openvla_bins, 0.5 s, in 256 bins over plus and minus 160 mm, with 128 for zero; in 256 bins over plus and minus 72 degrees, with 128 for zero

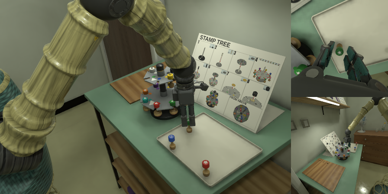R 166 82 1140, 15 83 54, -8 55 -83, 40. Base. Camera 779, -15 -83 -54

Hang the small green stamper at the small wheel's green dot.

129 131 130 128 128 128 0 128 128 128
